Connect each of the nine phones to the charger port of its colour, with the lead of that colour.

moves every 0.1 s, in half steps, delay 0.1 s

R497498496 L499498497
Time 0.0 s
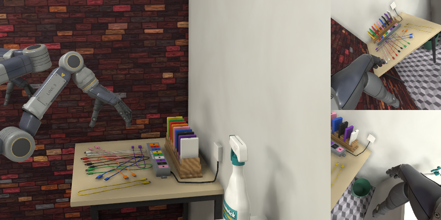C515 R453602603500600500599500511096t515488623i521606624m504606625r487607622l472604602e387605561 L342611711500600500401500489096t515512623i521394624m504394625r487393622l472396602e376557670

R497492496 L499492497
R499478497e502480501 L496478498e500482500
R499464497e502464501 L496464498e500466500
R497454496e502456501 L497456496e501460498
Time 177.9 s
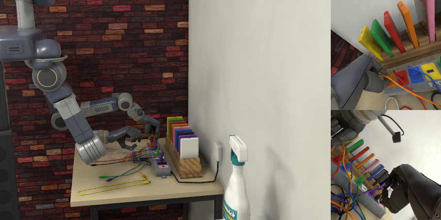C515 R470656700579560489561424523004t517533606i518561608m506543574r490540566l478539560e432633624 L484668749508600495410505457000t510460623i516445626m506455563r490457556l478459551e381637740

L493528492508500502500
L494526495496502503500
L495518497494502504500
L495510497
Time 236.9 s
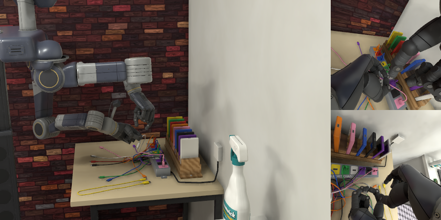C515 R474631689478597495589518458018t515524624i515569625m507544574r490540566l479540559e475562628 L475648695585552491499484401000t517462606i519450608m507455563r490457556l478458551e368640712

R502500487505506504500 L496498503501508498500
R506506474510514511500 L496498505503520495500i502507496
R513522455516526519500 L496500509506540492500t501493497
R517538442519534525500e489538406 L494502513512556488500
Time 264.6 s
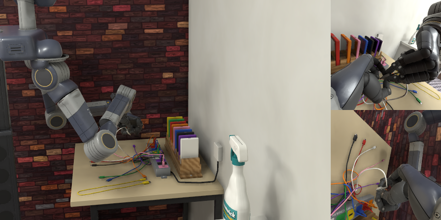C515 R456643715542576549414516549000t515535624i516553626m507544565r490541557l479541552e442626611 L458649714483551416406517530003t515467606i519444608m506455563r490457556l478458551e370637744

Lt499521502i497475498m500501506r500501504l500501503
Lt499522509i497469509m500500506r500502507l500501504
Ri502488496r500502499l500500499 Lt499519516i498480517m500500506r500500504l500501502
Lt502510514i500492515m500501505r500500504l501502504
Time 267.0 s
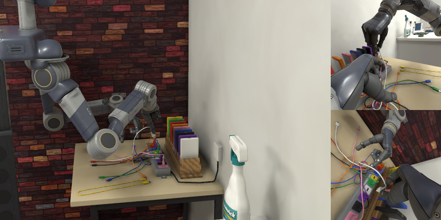C515 R486639697528596506485498599000t515535624i516553626m507545563r490543556l478542551e445623609 L460652709499575434421539546051t515498624i515409626m506457574r490460566l479461560e368638741

R529506500495558506500 L499510471515506478500i501500499
R523508502495560506500 L499510469513504477500
R517510506496560505500 L501510470513504477500
R512510508496560503500e506498529 L502512468513504477500
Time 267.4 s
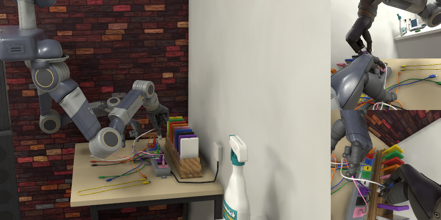C515 R492641697521597491529503596000t515535624i516553626m507545563r490543556l478542551e446624613 L460654703510581442430547554051t515498624i515408625m506457574r490460566l479461560e365639736

R508512511497560501500e507498532 L504512464513506477500
R506514512498560499500e506500538 L505512462513506477500
R499520515496560498500e505502545 L506514465513506477500i500501501
R497520516497562496500e505498549 L507514463511508477500
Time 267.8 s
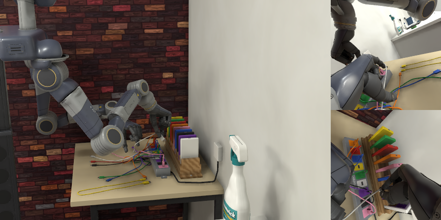C515 R494644699514597481567505574000t514534625i517552626m507545563r490543556l478542551e447624620 L462657696522584450440552561051t515498624i515408625m506457574r490460566l479461560e363640732

R493522519496562494500 L507514461511508477500
R491528520496560494500t501510497i501492497 L510512465513508477500i501501500
R490534522495560496500 L511510468515508478500
R490538522494558495500 L511508472514508480500i500499500
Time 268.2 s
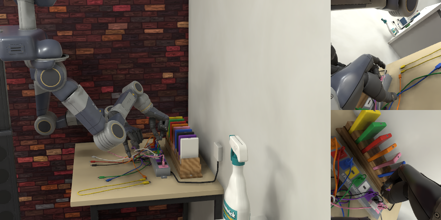C515 R492650703506596473593504536000t514538624i517548625m507545563r490543556l478542551e448623632 L465660689533584456454555570050t515498624i515410626m506457574r490460566l479461560e363640731

R496538518495542496500i502491496 L505506480510506483500
R501536512497524496500 L501504489508504488500
R503530504498512499500t502506498i501494498m500501499r500501499l500501499 L499500493505502494500
R500522500t501502500i500499500m500500501r500500501l501500501 Li500499499
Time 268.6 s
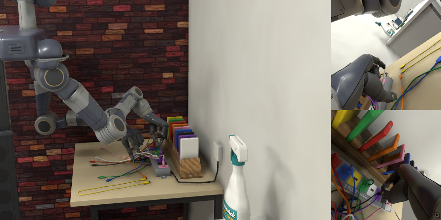C515 R492658706501595469600502509000t514539624i518548624m507545563r490543556l478542551e447621643 L467662686540583461462554576050t515498624i515410626m506457574r490460566l479461560e363640731

Rt501501499m500500503r500499502l501499502 Li500498499
R498502499t501503499m500499504r500498504l501498503
Rm500499504l501499503
Rr500499502
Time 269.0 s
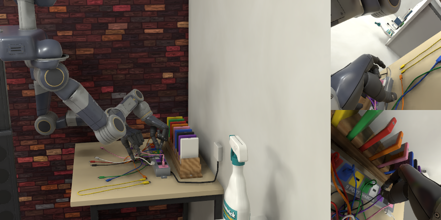C515 R492660706500595469600502509000t514538624i517549625m507544566r490542558l479540553e447621644 L467662685541583462463553576051t515498624i515408625m506457574r490460566l479461560e363640731

Li500501501
Rm500500501r500500501l500500501
hold
hold
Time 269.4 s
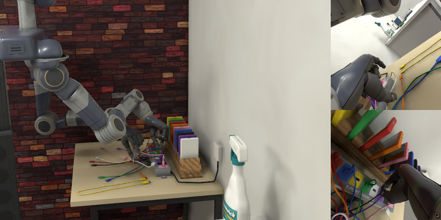C515 R492660706500595469600503509000t515538624i517549625m507544568r490542560l479540554e447621644 L467662685541583462463553576051t515498624i515408626m506457574r490460566l479461560e363640731

hold
hold
hold
hold
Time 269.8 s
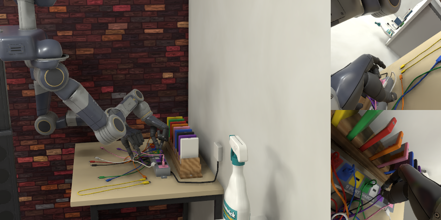C515 R492660706500595469600503509000t515538624i517549625m507544568r490542560l478540555e446621644 L467662685541583462463553576051t515498624i515409626m506457574r490460566l479461560e363640731

hold
hold
hold
R498484499 L486498498t500499500
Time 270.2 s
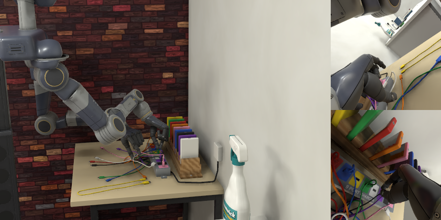C515 R492660706500595469600503509000t515538624i517549625m507544568r490542560l478540555e447621644 L467662685541583462463553576051t515498624i515409626m506457574r490460566l479461560e363640731

R498468499t501502500i500501500m500500501r500499501l500500501 L474496499t501495497i500507492
R498448499t501497500i499508501m500500503r500500502l501499502 L470486499t501490490i500510486
R497434496t500492501i498514501m500500506r500500502l500499504 L472474498t501488483i501511483
R495426493t500492500i497517501r500500502l500499504 L483454494t500491485i501509488
